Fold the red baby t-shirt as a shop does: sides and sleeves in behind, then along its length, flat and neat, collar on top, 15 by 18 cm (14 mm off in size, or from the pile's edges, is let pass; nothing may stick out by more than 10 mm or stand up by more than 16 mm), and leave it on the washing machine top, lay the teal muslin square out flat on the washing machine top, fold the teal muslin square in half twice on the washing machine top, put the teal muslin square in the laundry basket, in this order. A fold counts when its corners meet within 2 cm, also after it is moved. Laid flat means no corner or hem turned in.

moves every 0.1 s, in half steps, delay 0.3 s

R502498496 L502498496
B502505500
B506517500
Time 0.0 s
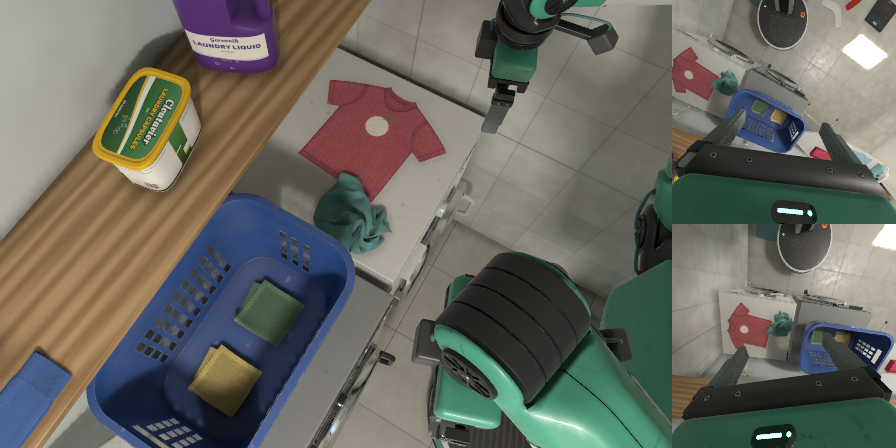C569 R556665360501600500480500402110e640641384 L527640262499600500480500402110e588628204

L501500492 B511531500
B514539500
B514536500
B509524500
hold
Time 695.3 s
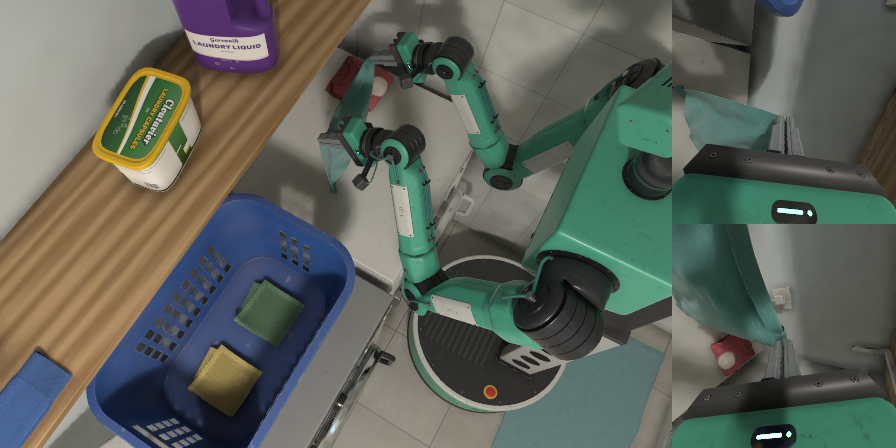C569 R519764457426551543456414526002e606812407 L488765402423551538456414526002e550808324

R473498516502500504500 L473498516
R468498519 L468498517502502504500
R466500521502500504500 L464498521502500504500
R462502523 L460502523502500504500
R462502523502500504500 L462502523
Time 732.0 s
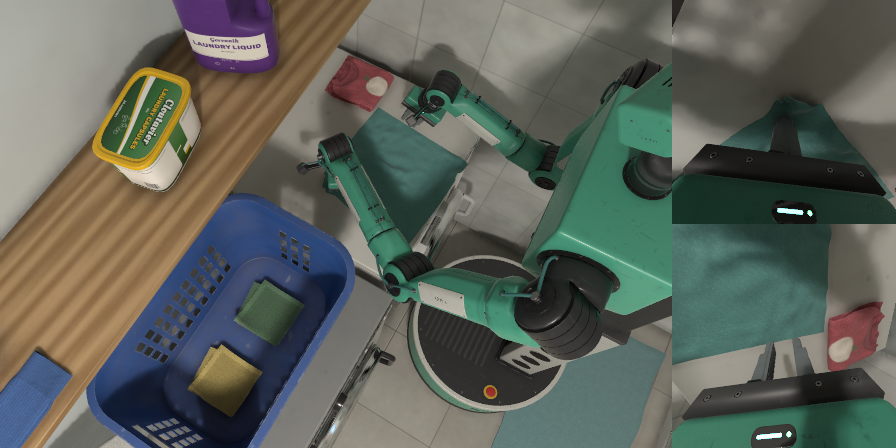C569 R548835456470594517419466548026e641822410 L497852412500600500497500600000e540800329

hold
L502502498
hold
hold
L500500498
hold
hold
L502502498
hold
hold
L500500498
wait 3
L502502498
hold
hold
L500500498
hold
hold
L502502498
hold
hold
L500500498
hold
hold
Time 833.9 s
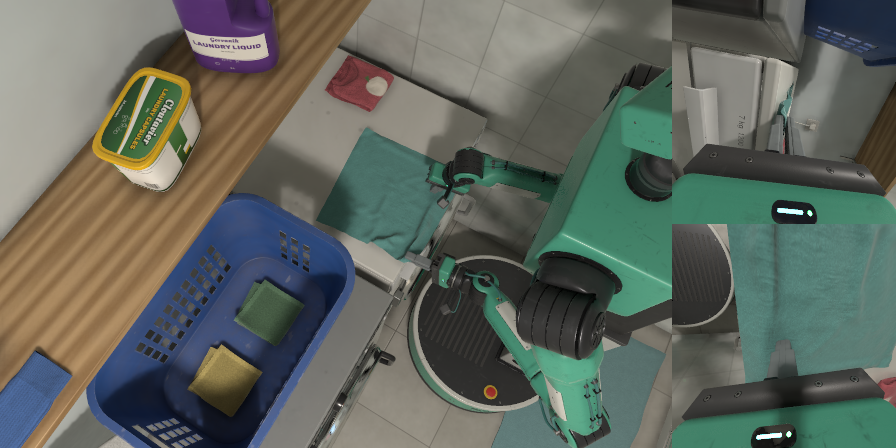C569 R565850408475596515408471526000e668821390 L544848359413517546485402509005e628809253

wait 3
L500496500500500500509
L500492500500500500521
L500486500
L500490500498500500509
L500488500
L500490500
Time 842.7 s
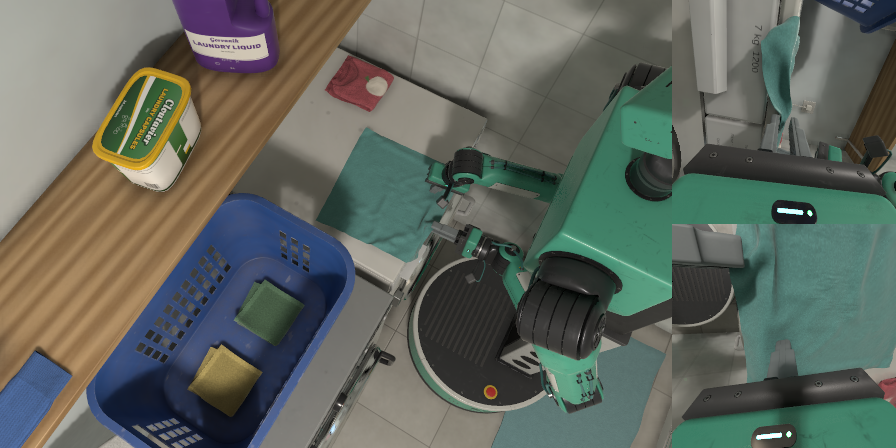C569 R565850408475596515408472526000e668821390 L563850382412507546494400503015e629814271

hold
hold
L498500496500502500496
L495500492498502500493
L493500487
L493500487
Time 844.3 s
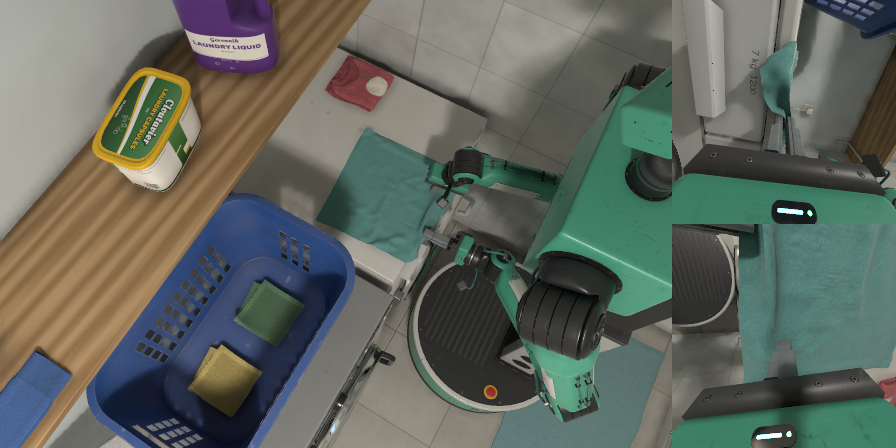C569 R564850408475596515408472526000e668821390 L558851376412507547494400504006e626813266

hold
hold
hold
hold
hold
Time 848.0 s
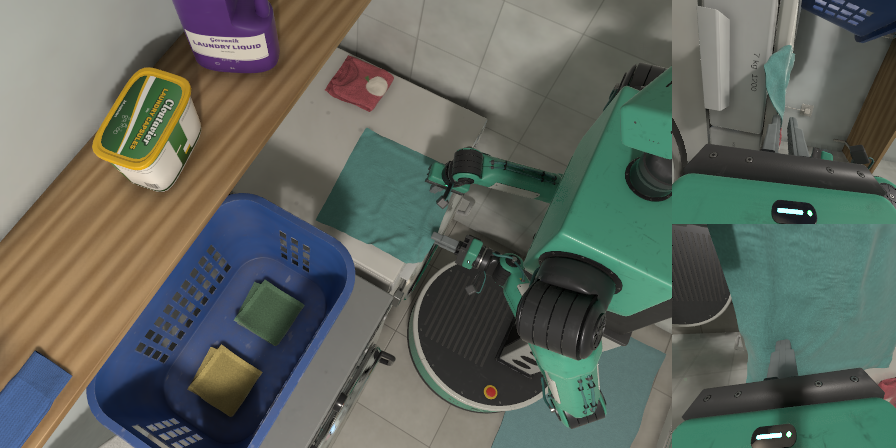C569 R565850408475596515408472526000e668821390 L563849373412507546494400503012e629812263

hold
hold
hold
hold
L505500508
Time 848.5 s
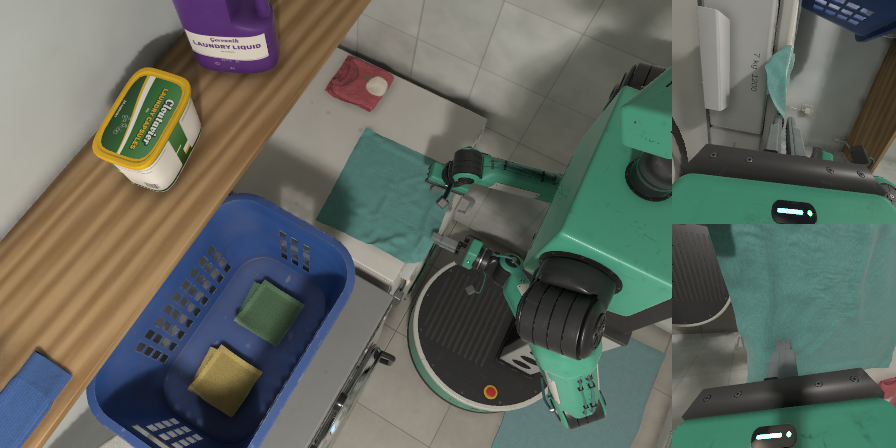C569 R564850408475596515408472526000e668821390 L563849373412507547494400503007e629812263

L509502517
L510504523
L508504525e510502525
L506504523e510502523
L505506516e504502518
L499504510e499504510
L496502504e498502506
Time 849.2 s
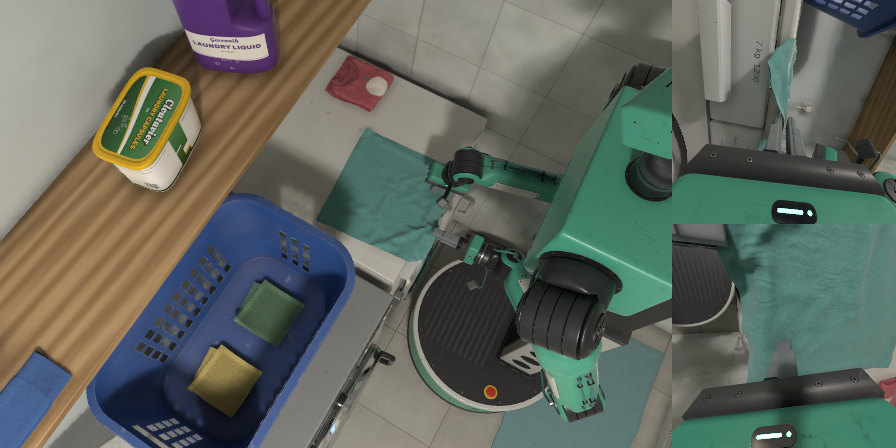C569 R564850408475596515408472526000e668821390 L565850379412507547494400503007e630812268

L492502497e496502498
L489500493e493500493
L483500487
L481500482
L480500478
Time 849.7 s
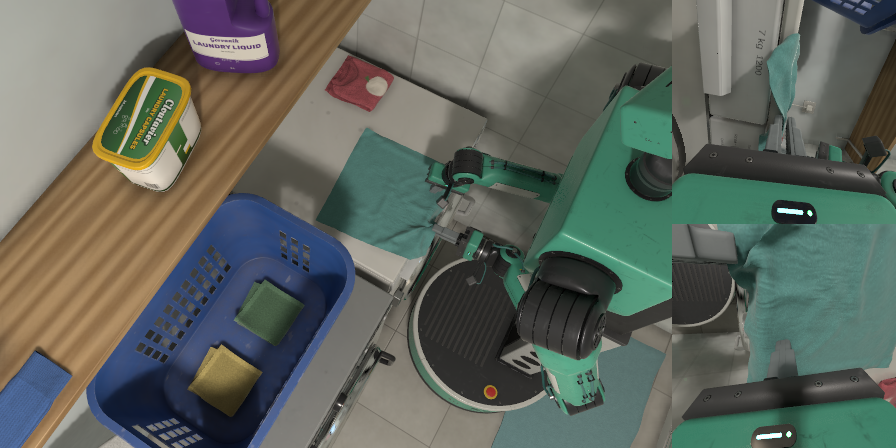C569 R565850408475596515408472526000e668821390 L564851380412507547494400503007e629813269

L480498478
L482500476
L484500479
L489498485
hold
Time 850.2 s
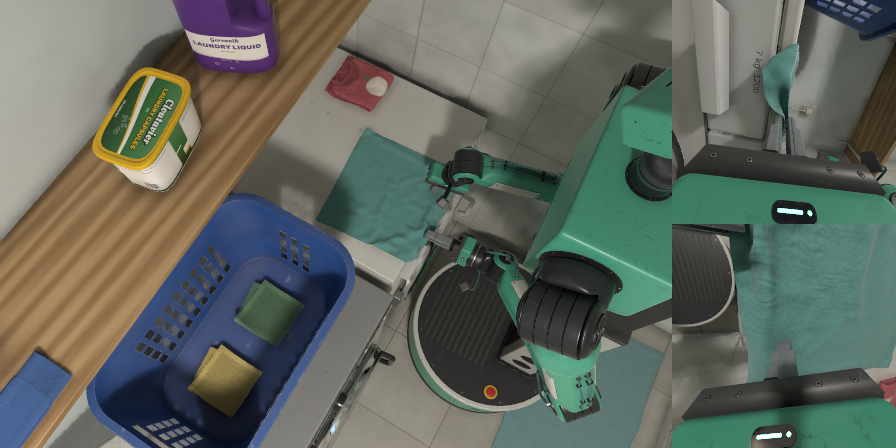C569 R564850408475596515408472526000e668821390 L559851375412507547494400503007e627813264

hold
hold
hold
hold
hold
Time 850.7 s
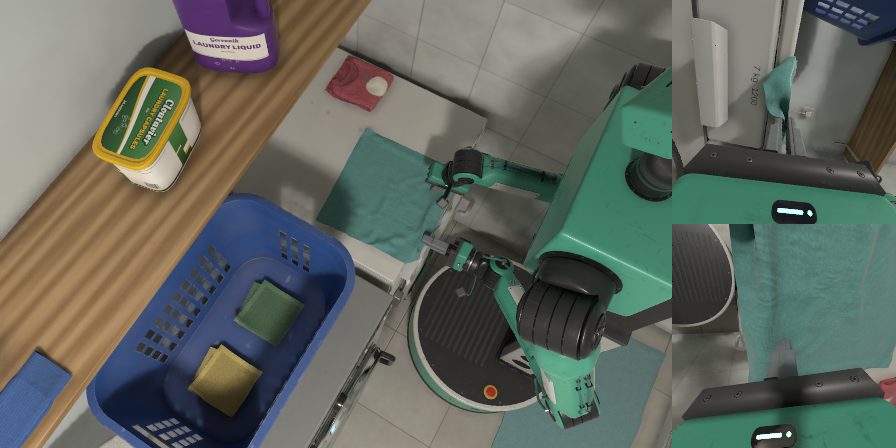C569 R564850408475596515408472526000e668821390 L557851372412507547494400503007e626813263

L500500500
hold
hold
hold
hold
L500500500500500500497
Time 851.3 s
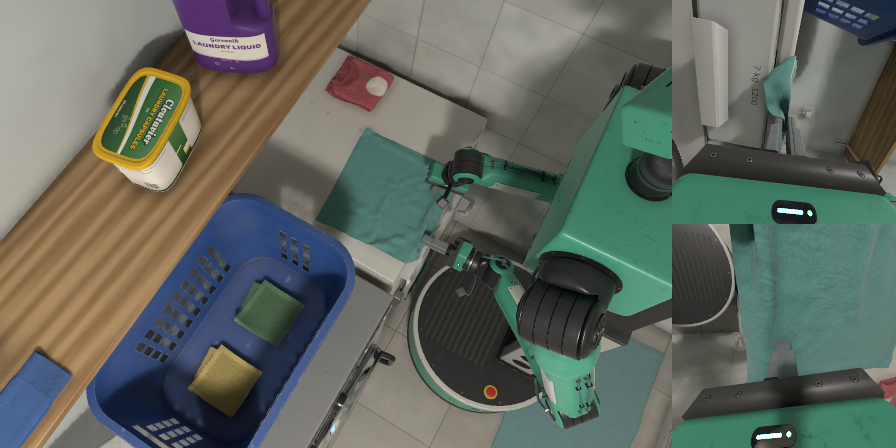C569 R564850408475596515408472526000e668821390 L557851372412507547494400503007e626813263

hold
L502498500500500500505
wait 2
L500500500
L500500500500500500497
hold
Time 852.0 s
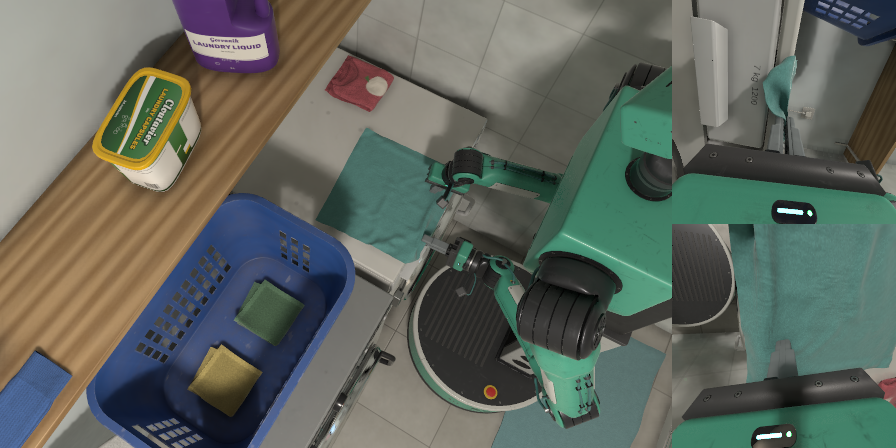C569 R564850408475596515408472526000e668821390 L557851372412507547494400503004e626813263

L500500498500500500505
L500500498500500500504
hold
L500498500
hold
hold
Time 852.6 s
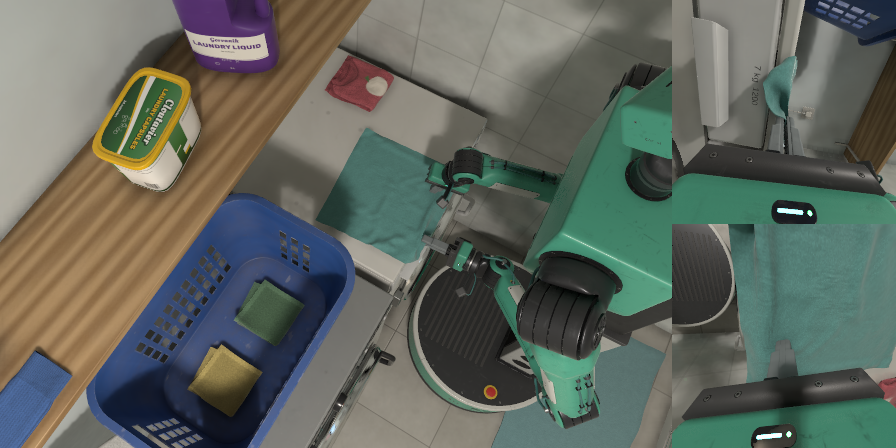C569 R564850408475596515408472526000e668821390 L557851372412507547494400503002e626813263

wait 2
L498500498
L495500494
L493500489
L491500487
L491500487
L491498489
L491498489
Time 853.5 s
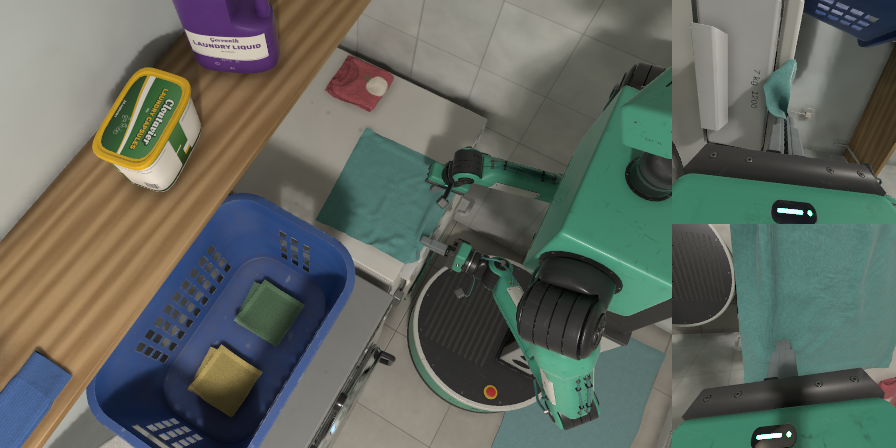C569 R564850408475596515408472526000e668821390 L556851371412507547494400503002e625812261

L493500491
L497500494
hold
hold
hold
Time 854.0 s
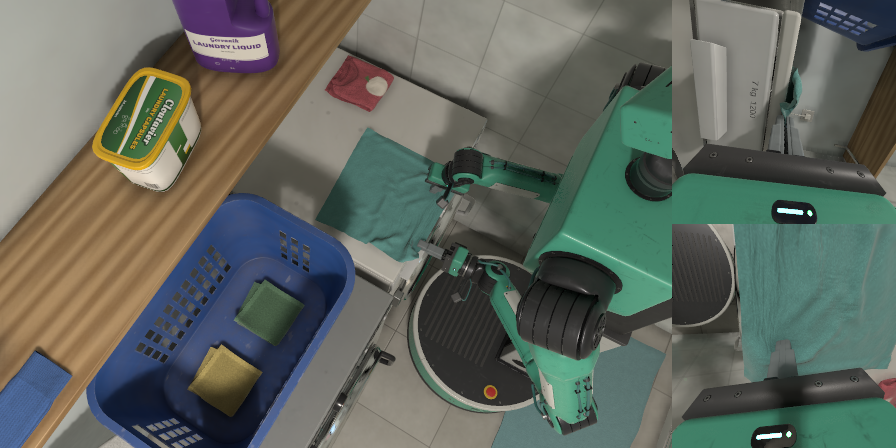C569 R564850408475596515408472526000e668821390 L553851368412507547494400503002e624812259

hold
L500500498498498500504
hold
hold
hold
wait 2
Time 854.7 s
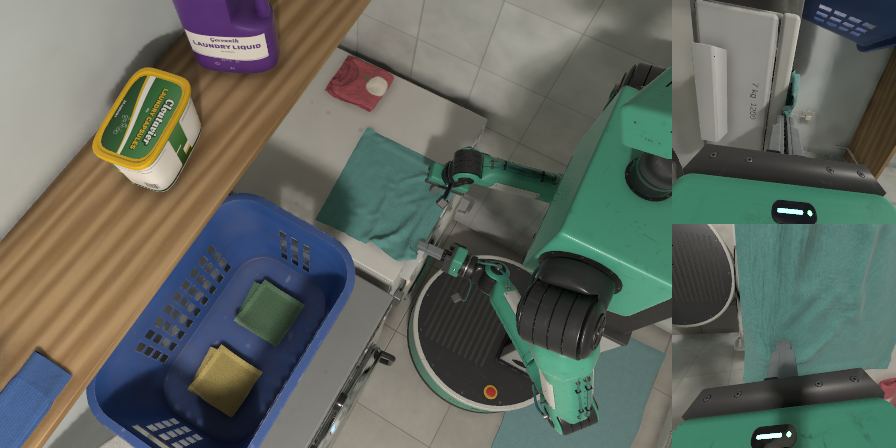C569 R564850408475596515408472526000e668821390 L553851368412507546494400504003e624812260

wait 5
L498500498
L497500494
L495498492
L493498489502502500500
L493500489
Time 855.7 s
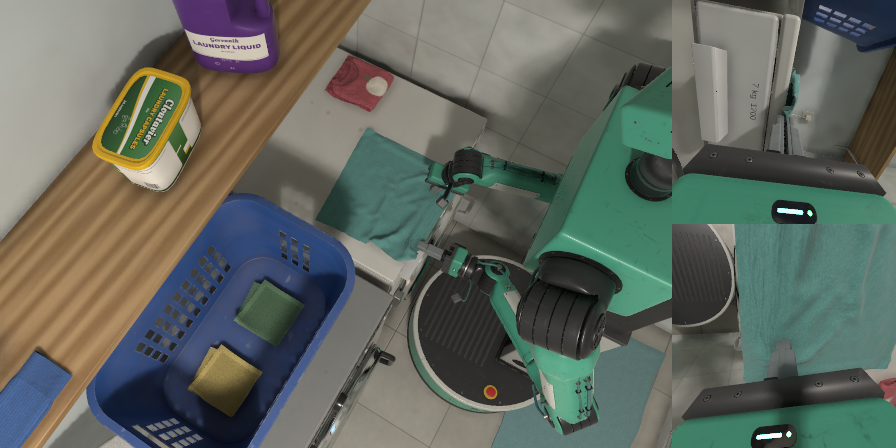C569 R564850408475596515408472526000e668821390 L553851368412507546494400504003e624812259

L493500489
L495498492
L495498492
hold
hold
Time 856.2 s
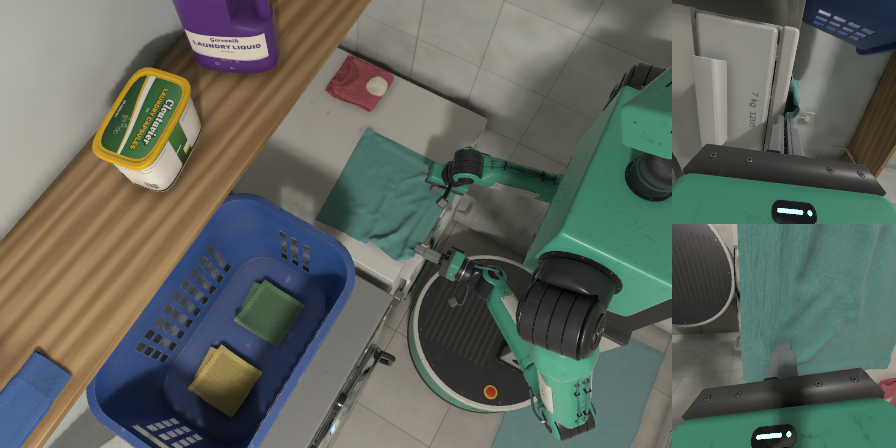C569 R564850408475596515408472526000e668821390 L551851365412507547494400503003e622812257

hold
hold
hold
hold
hold
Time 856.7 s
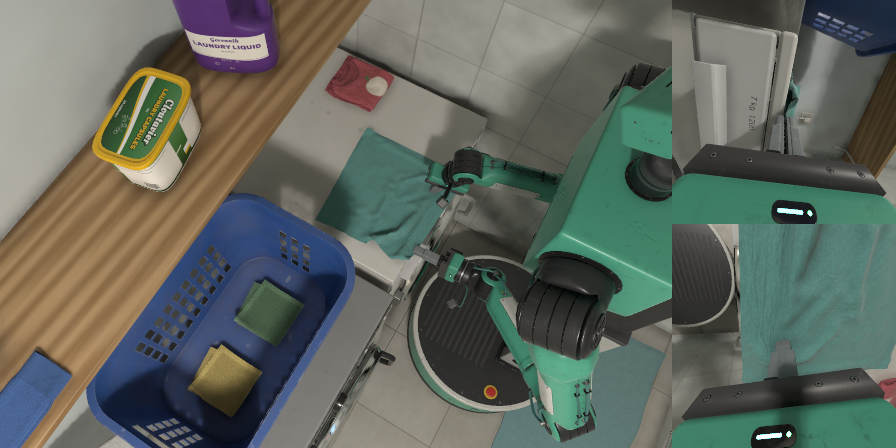C569 R564850408475596515408472526000e668821390 L550851365412507547494400503003e622812256

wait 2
L500498496500496500500
L499498494500492500500
L497498492500488500500
L497498492500486500500
L495498490500484500500
L495498490500486500500
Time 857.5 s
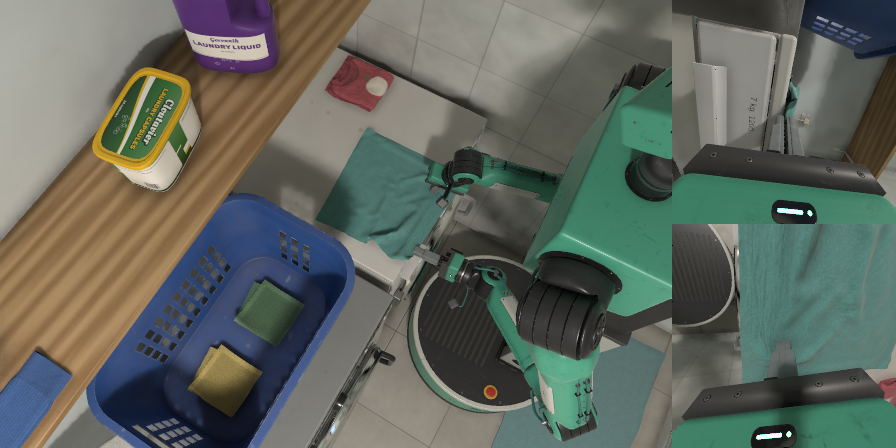C569 R564850408475596515408472526000e668821390 L550851364410507544494400503003e624812258

L497498492500488500500
L499498494498490500500
L498498496500492500500
hold
hold
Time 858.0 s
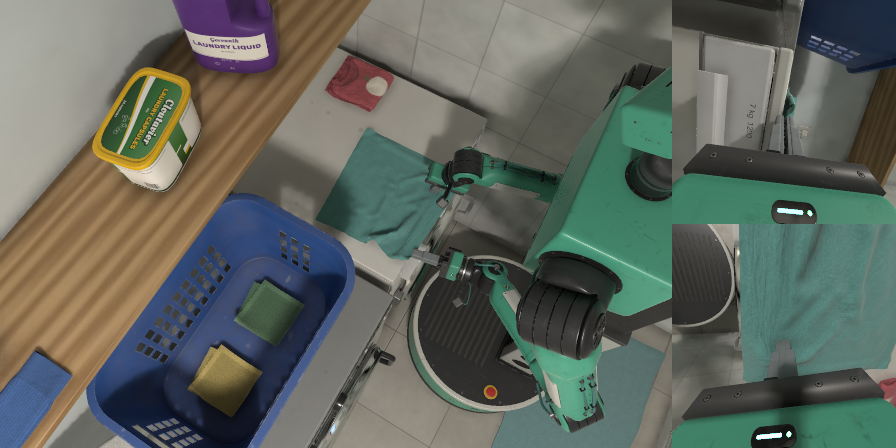C569 R564850408475596515408472526000e668821390 L549851361406507532493400502003e628811262

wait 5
L500498500500500500495
hold
hold
hold
hold
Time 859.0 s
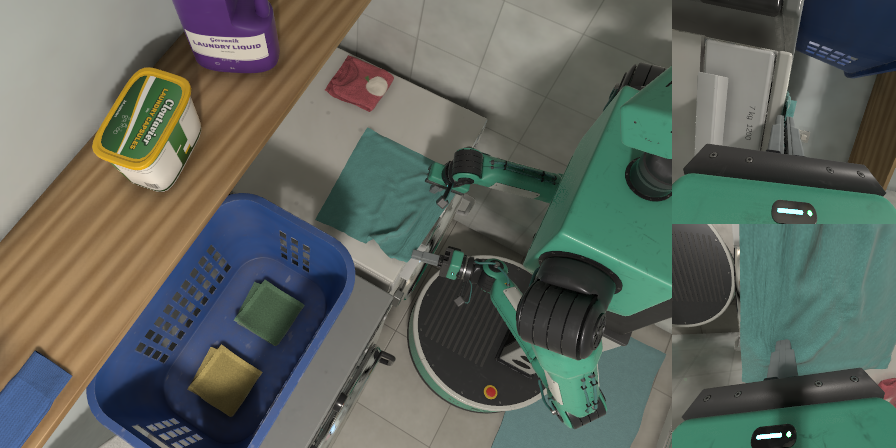C569 R564850408475596515408472526000e668821390 L549851361405507530493400502002e629812263

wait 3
L506500497
L510502495
L515502493e510496495
L517502493498502502500e510494495
L517500493
L512500495
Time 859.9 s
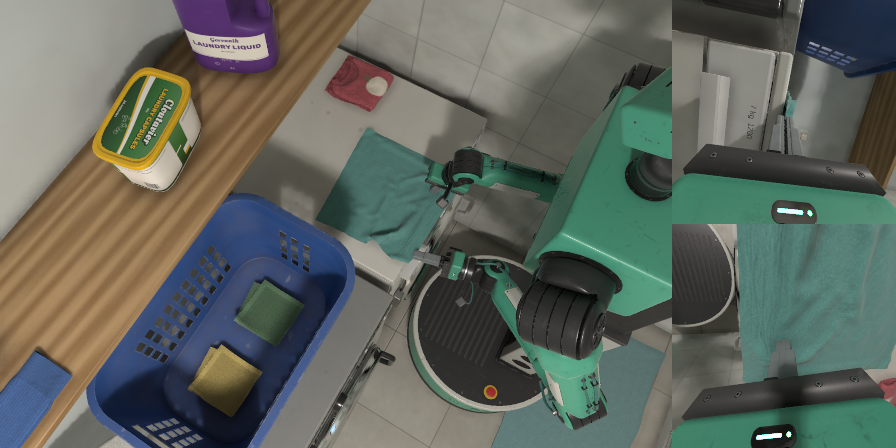C569 R564850408475596515408472526000e668821390 L551851360405507530493400502002e630811262

hold
hold
hold
L502502500500500500514
L502506500502500500531
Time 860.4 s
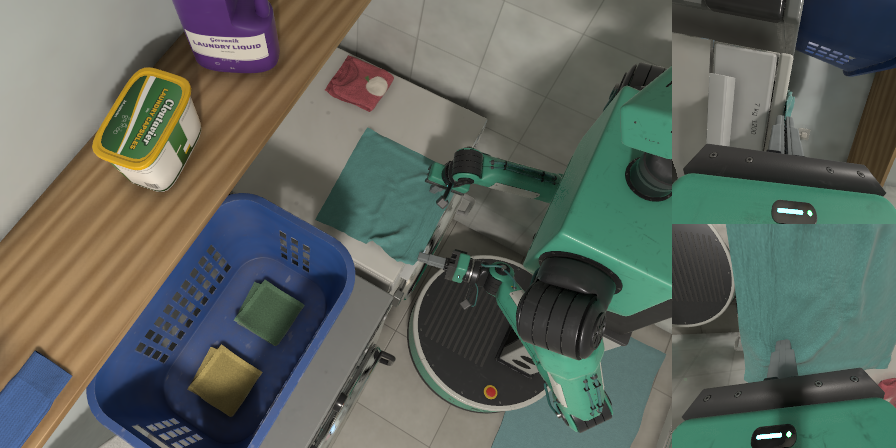C569 R564850408475596515408472526000e668821390 L553851359405507531494400503002e631810261

L502508504502502500500
L501508506500506500505
L499508510500510500500
L497506512500512500500
L493502511500508500500
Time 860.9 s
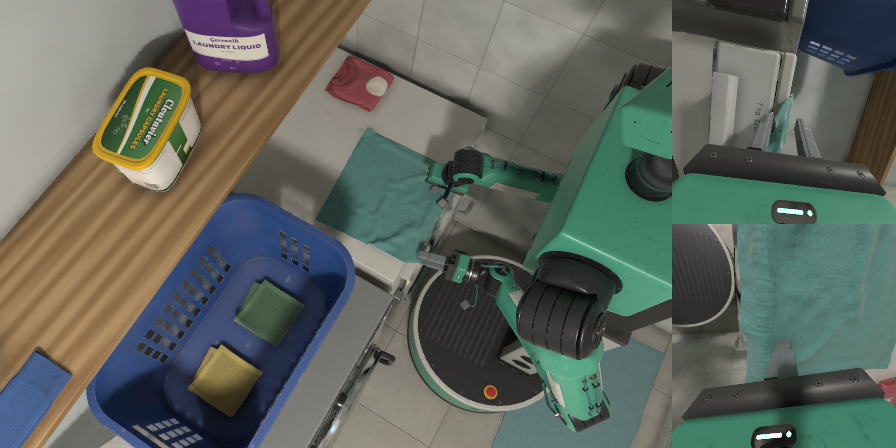C569 R564850408475596515408472526000e668821390 L553853360406507533494400503038e629811261

L491500509
L489498509
L491498507
L494500503
hold
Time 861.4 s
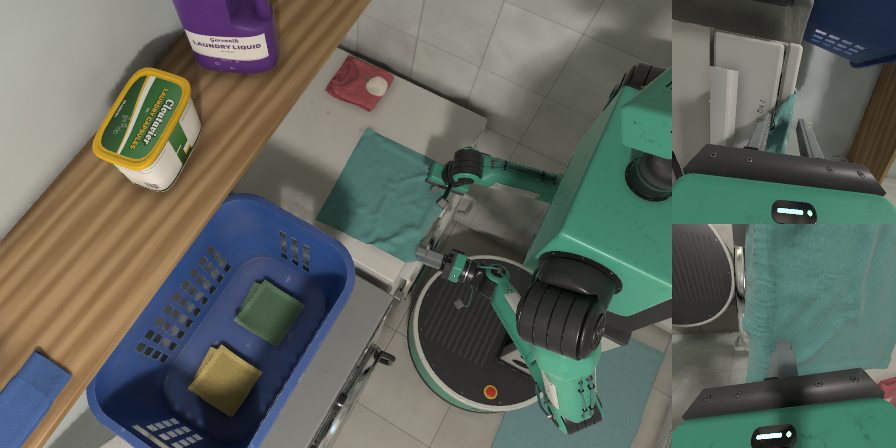C569 R564850408475596515408472526000e668821390 L551854363408507538494400503038e626812261

hold
L502498500
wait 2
L504498498500502498489
L506494495500504498479
L509494493500506500500
L511492491500508500491
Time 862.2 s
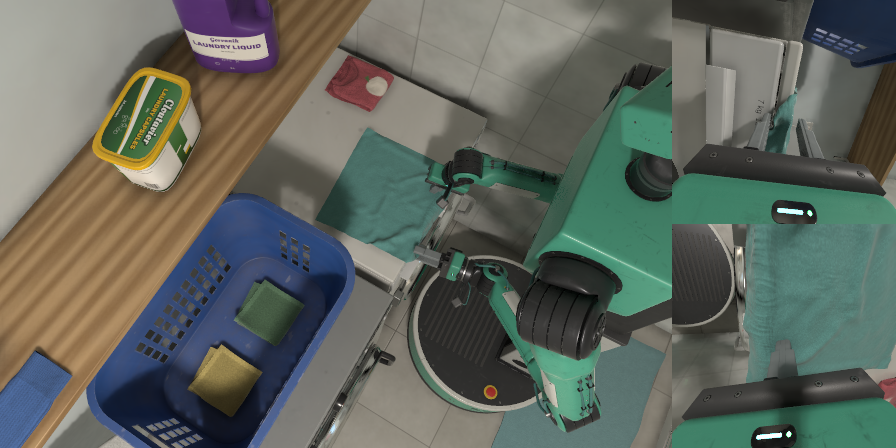C569 R564850408475596515408472526000e668821390 L551854363408507538494400503030e626812261

L511492491500512500492
L513492491500512500495
L511494491500508500500
L509494493
L504496496
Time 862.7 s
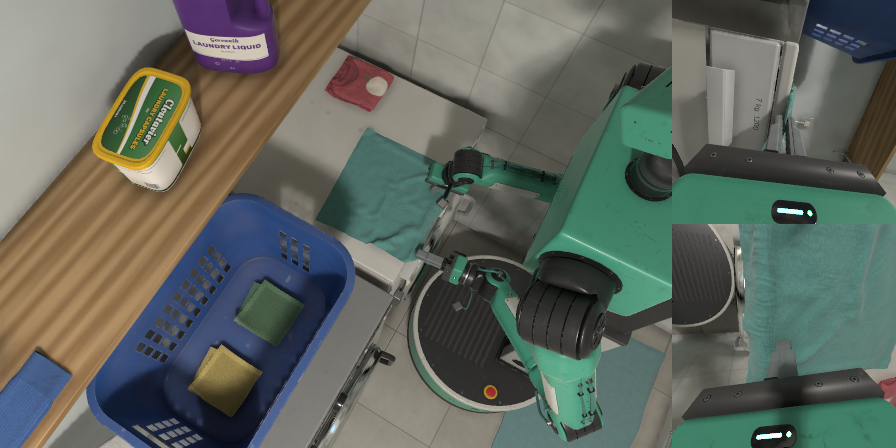C569 R564850408475596515408472526000e668821390 L553852361411507545493400504008e624810254

hold
hold
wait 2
L502492496498504498500
L505484490496508498500
L509476485496514496500
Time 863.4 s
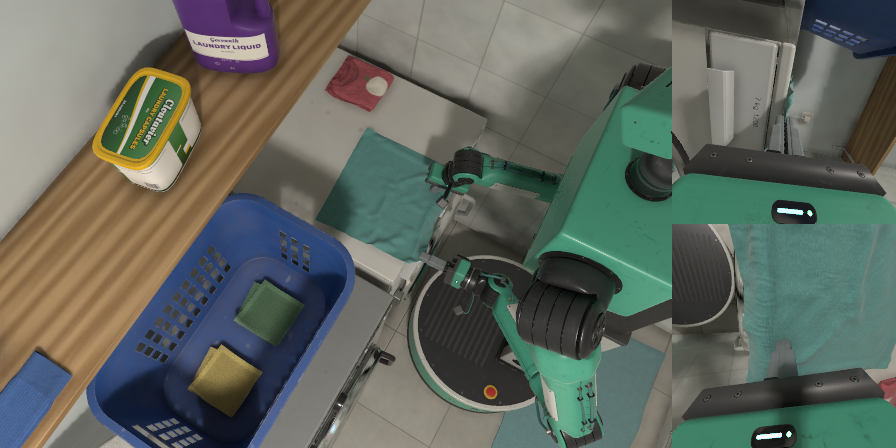C569 R564850408475596515408472526000e668821390 L554851360412508547493400504002e624809252

L511474483497516494500
L509472483495516494500
L509472485494516496500
L507476485496514496500
L505482486496512496500
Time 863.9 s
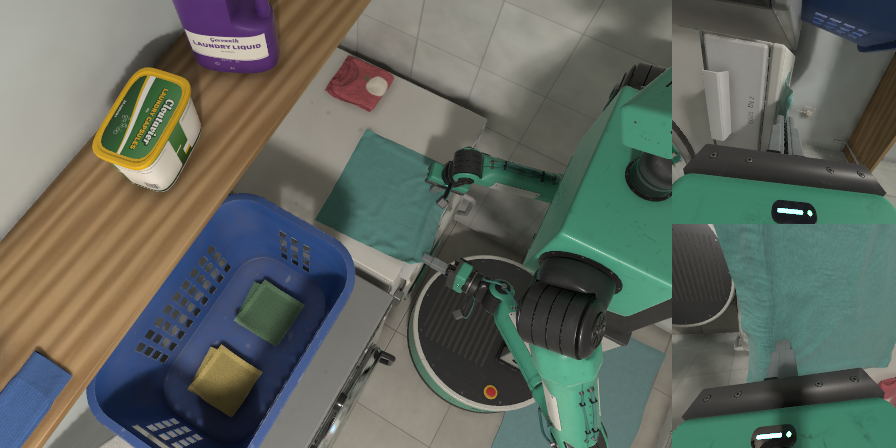C569 R564850408475596515408472526000e668821390 L556846357418513555490401508002e624804242

L503488492
hold
hold
hold
hold
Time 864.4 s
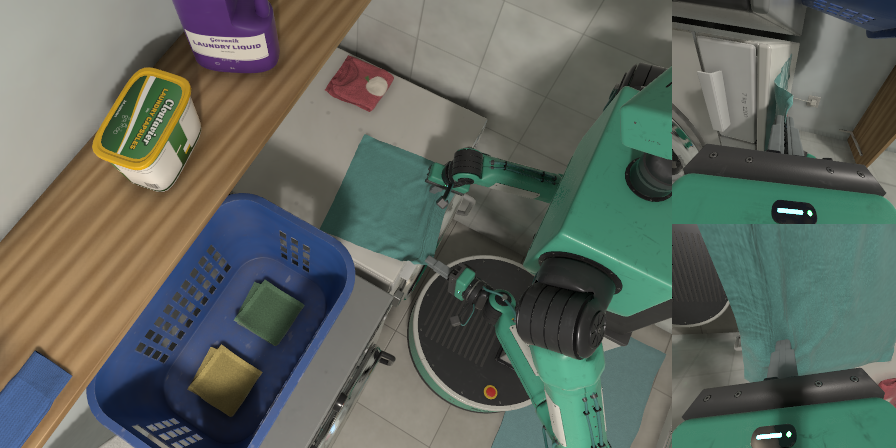C569 R564850408475596515408472526000e668821390 L557842354424517563487402512002e624800236

R504486498502502504500
R506474497503506510500
R509470493505508514500
R511472491507506517510
R513476487506502521508
R516482481506498523513
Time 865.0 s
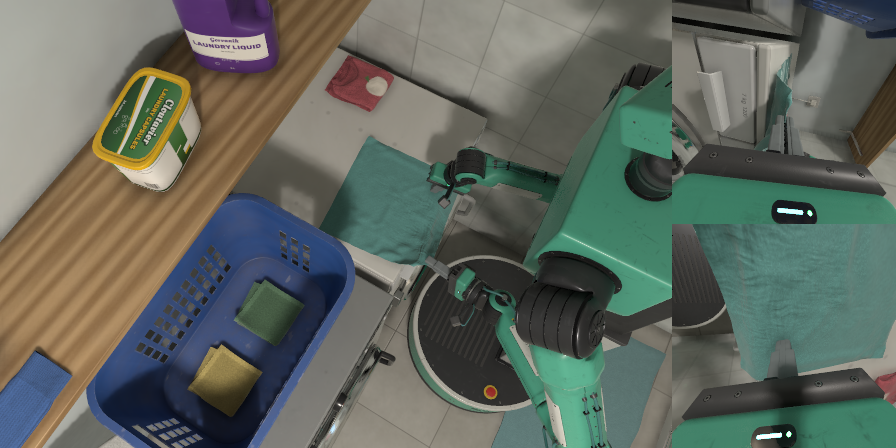C569 R565847408471594517410467529000e671821388 L557842354424517563488401512002e624800236

R518484475506496525500e570480498
R520484472506496527506e576474500
R523488468506496527500
R525492466506496527506
R523494462506496527500
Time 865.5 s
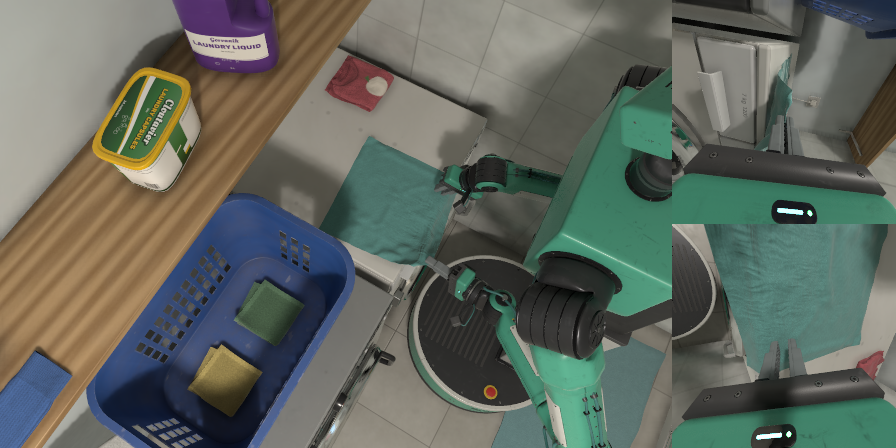C569 R569841403453586522418449527019e687816386 L557842354424517563488401512002e624800236

R523496460506496527510
R522504458506496527500
R519512459504496524509
R517518459504496522500e544464476
R515522459504496520506
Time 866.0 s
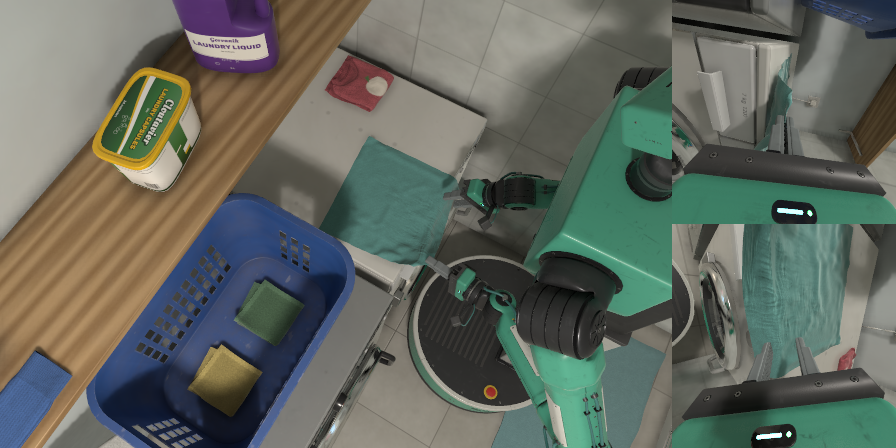C569 R575839394434571524432429521035e706805381 L557842354424517563488401512002e624800236

R513522461503496516500
R511520467503496514500
R506512480
hold
hold
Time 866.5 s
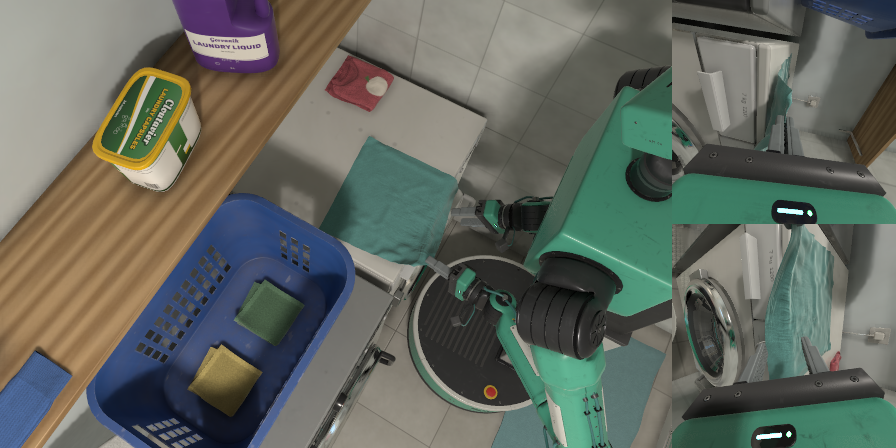C569 R579844383421557524446418516050e714797372 L557842354424517563488401512002e624800236

hold
hold
hold
R498500502
hold
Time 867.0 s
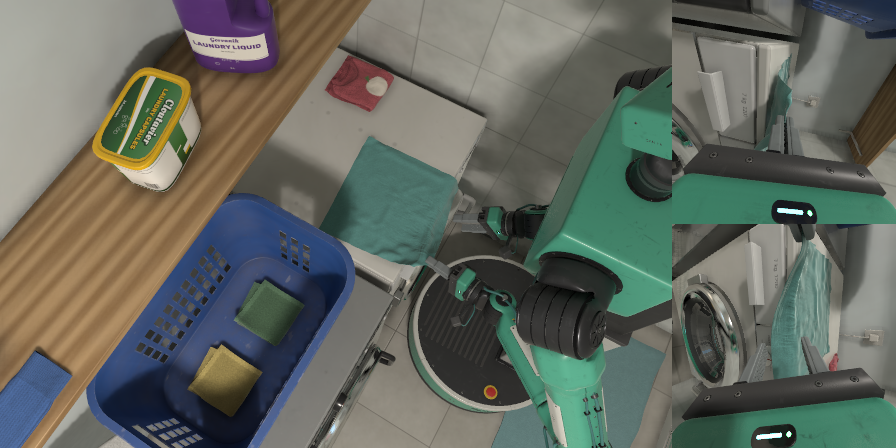C569 R579845382420555524448416515050e715796371 L557842354424517563488401512002e624800236

hold
hold
R494506496500500500503
R489510493500500502507
R485514491
R481514490500500500505
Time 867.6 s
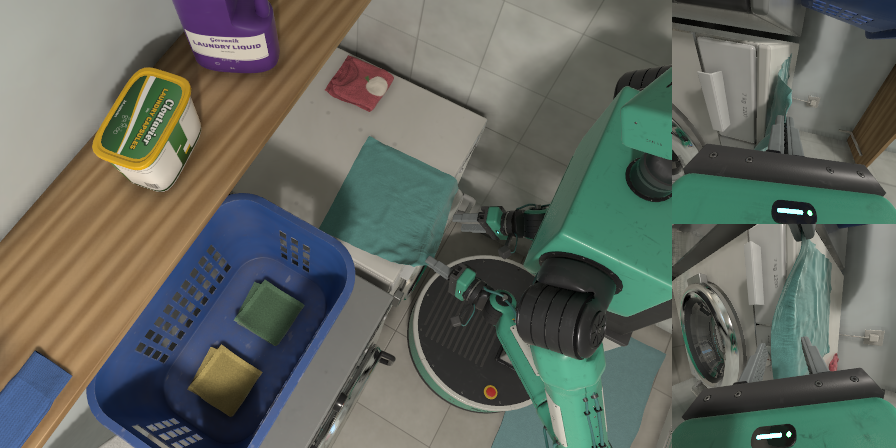C569 R579846382420555524448416515053e714796370 L557842354424517563488401512002e624800236

R479516492
R476514496498500500503
R472514500
R468514503e469522505
R469514505e471522508
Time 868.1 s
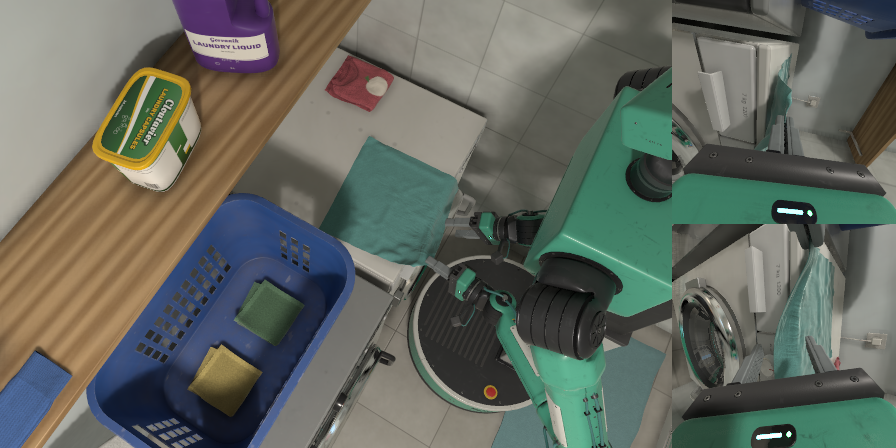C569 R574850379420554524448416516065e709799367 L557842354424517563488401512002e624800236

R471514506e473520510
R475512506e475518508
R477510508500500500503e477516508
R481510506e481514506
R483508507e483512507
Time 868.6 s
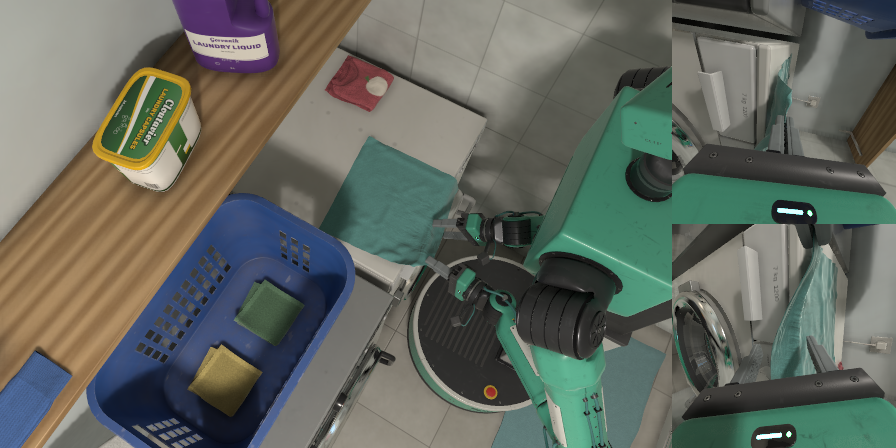C569 R566853380419554524448416516065e701805369 L557842354424517563488401512002e624800236

Re490508503
R498502502
hold
hold
hold
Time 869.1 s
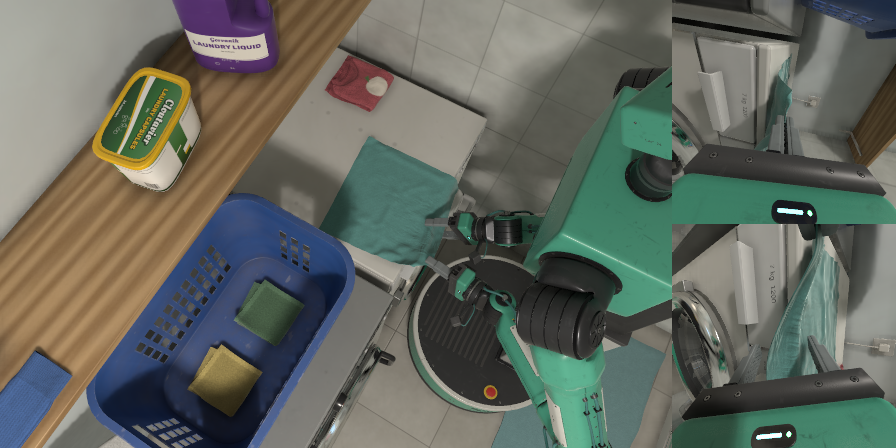C569 R562855381419554524448416516068e698807370 L557842354424517563488401512002e624801236

R502492500500502500491 L500500500500504500500
R506486500502502500475 L498500498502506500500
R508482501e509496507 L498500496502508502500
R510480501500500500480e513496513 L499502494502508502500
R514480501e515492507 L496504498502508502500
R518480500500500500490e518490500 L496506498504508502500
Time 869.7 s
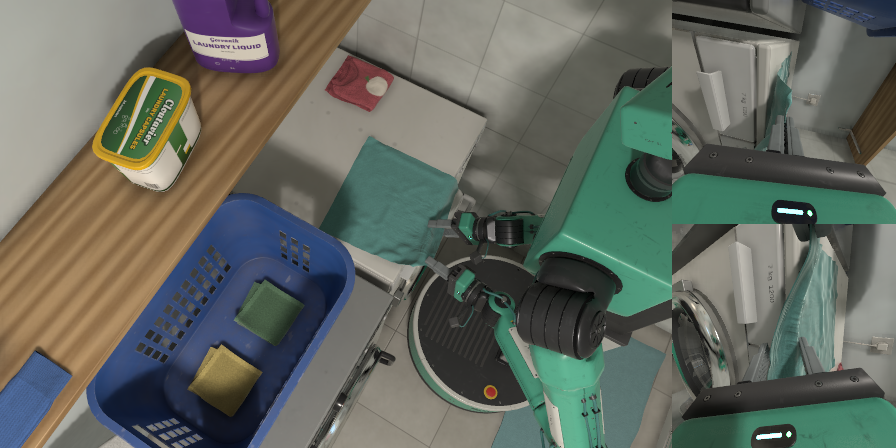C569 R563853381420554525448416516043e699806369 L557842353426516565489401511002e620800233

R518480498500500500486e518488498 L496506498504508502500
R516482495500500500487e516488495 L496506498502510502500
R510486497e510490497 L496504500502508502500
R504490500e506496499 L498504500502508502500
R502494500e502498500 L500502500502504502500
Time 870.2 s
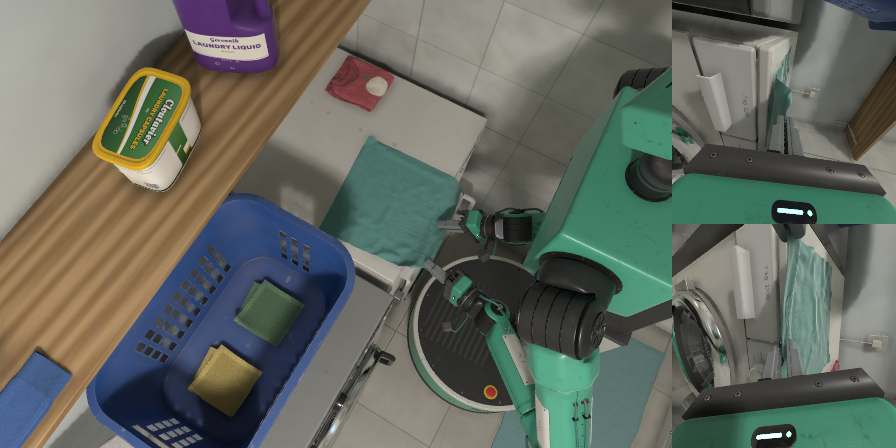C569 R568848381420554525448416516002e704804370 L556843352431512571492401509002e611800229

Re502500500
hold
R502500502
hold
hold
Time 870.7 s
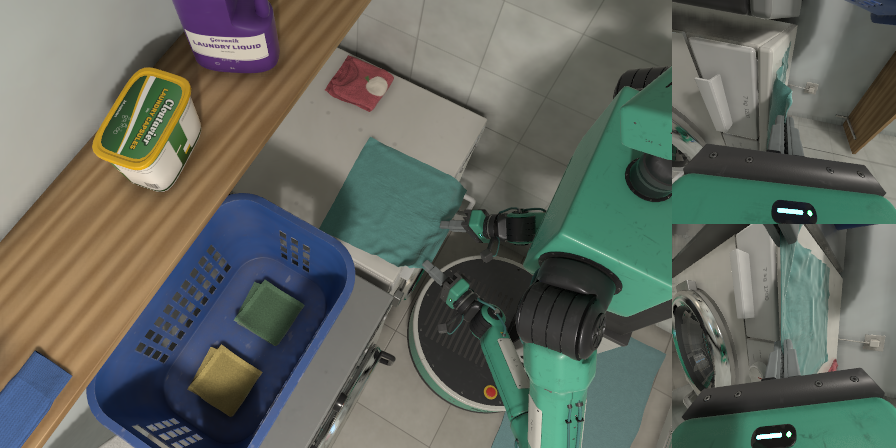C569 R568847380420554525448416516002e704803370 L556844352433511574493401508002e607800228

hold
L500502504500500500515
L500504506500500500539
L501510508502504502500
L505516510506506504532
L505522512507508507500
L507528513507510507515
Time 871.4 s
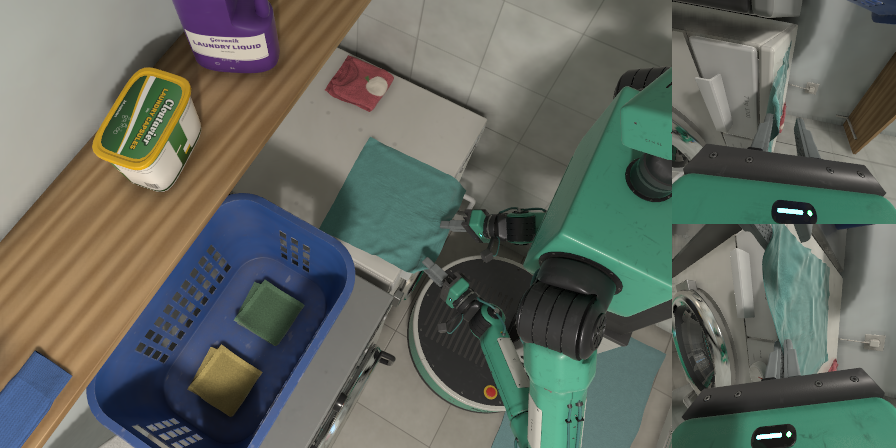C569 R568847380420554525448416516002e705803370 L556846353434509575494400507051e605801229

L507528513
L507526515502502500508
L505522512
L503518510
L500510506
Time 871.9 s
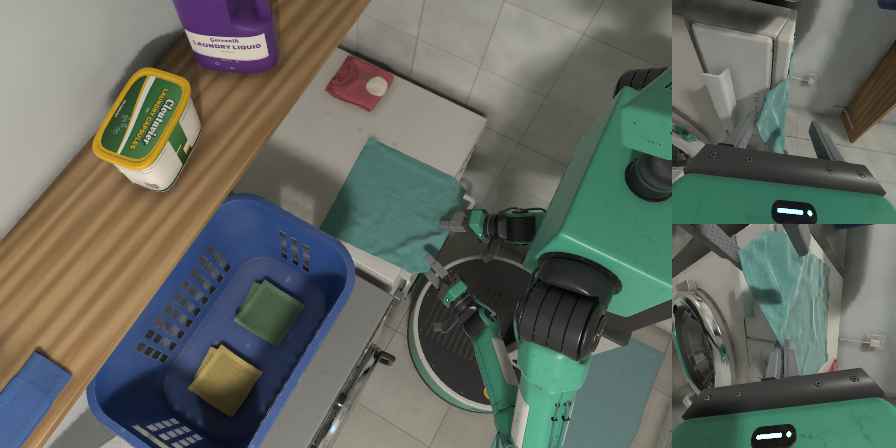C569 R568847380420554525448416516002e705803370 L558852357438503578498400502085e597804232

L500504502
hold
hold
hold
hold
L501498510
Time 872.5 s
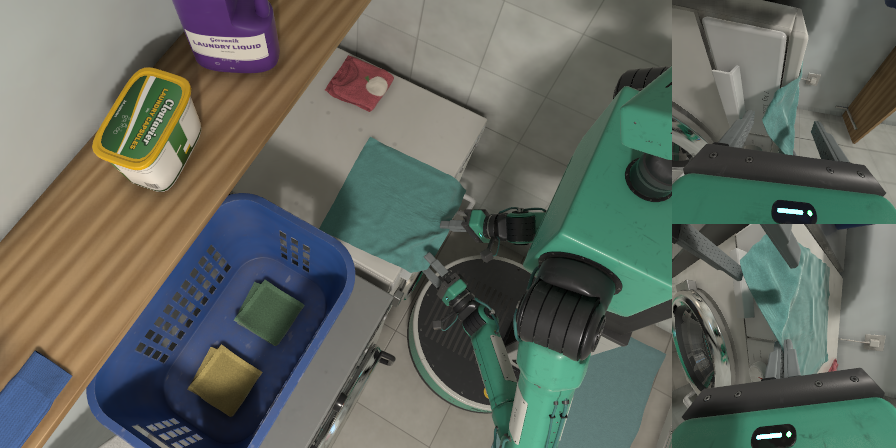C569 R568847380420554525448416516002e705803370 L558854357438503578498400503085e597806234

L502498518498500500496
L506498527
L506498527500500500497
L506496527
L506494523500500500493
L505492516
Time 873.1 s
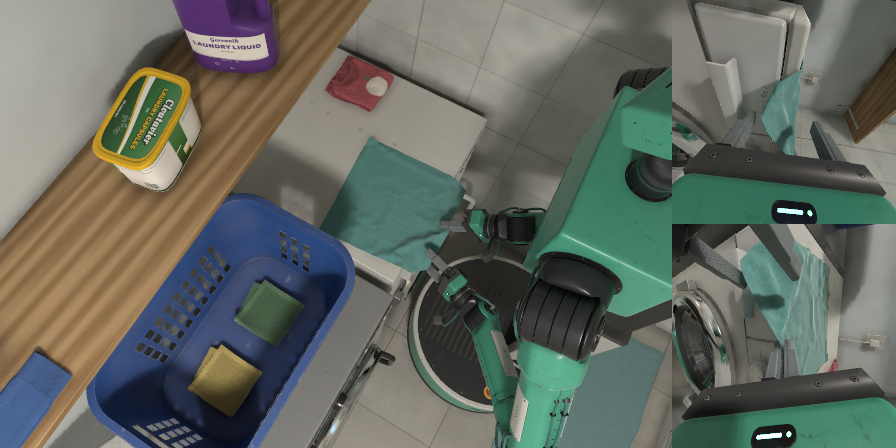C569 R568847381420554525448416516002e705803370 L559854363438504578498400503078e599808237

L503488512500500500475
L503482508
L504476504500500500473e516496495
L504478498e515494491
L502482496500500500484e509492491
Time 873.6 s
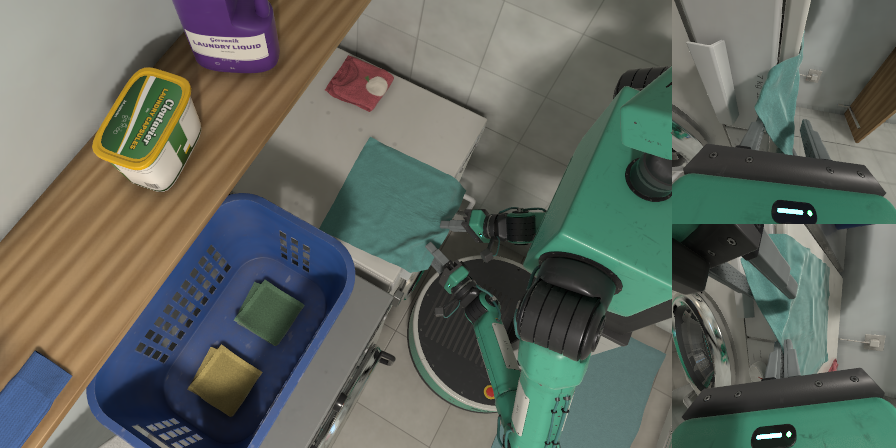C569 R568847380420554525448416516002e705803370 L559851366438504578498400503046e601809240

L499488492e503492490
L499490492
L499494494
hold
hold
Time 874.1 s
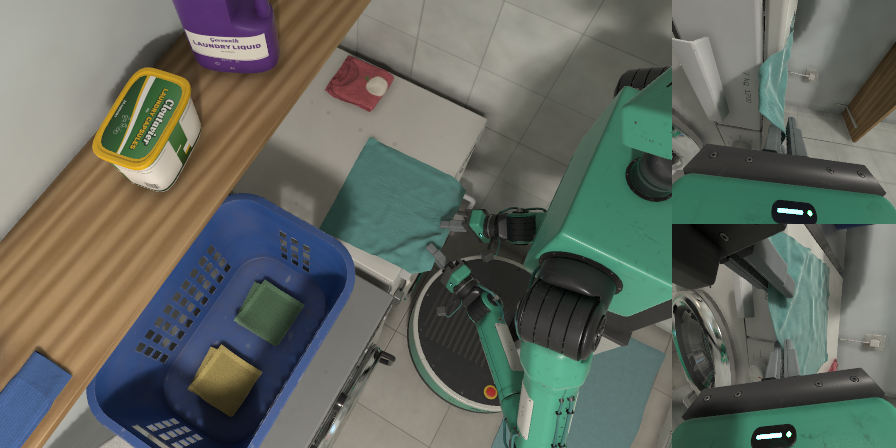C569 R568847380420554525448416516002e705803370 L560847364438504578498400503009e603807237

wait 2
L502500502500500500503
L502500502500500500503
L500498500500500502495
L500498500
hold
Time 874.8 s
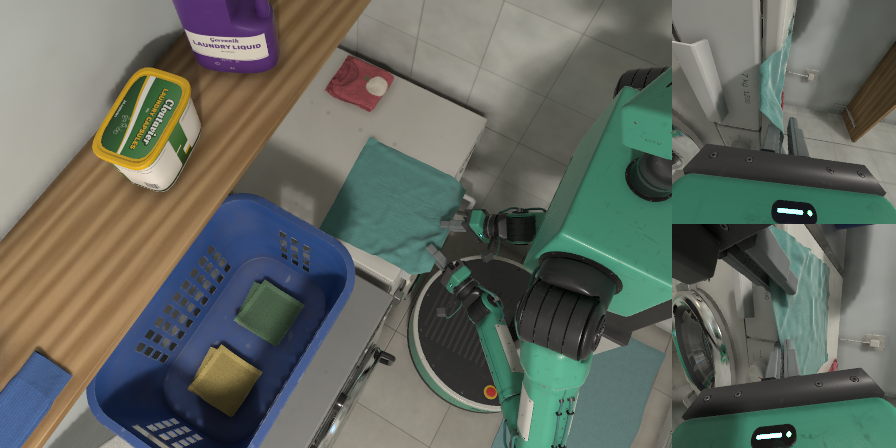C569 R568847380420554525448416516002e705803370 L560847364438504578498400503012e603807237

L500500502500500500497
hold
L500500500500500500504
hold
hold
